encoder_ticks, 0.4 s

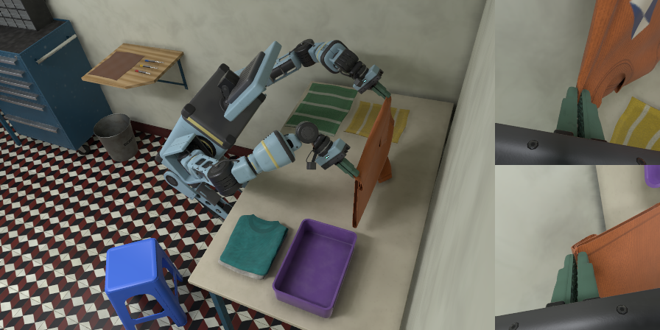R joints 156 32 -93 74 -108 72 -44, 743 -233 1101, 79 -5 -61, -61 1 -79, 3. L joints 156 31 -94 73 -104 69 -45, 746 211 1099, 79 -1 -62, -62 0 -79, 4. Torso joints 243. Base. Camera 952 -1165 2118, -39 59 -70, 89 43 -13
3820,2414,989,2889,824,2870,1551,3,3825,2397,975,2877,862,2836,1539,4,243,0,0,2048

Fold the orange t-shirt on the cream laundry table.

3784,2478,1031,3030,804,2938,1610,0,3805,2461,995,3017,850,2887,1608,5,244,0,0,2048
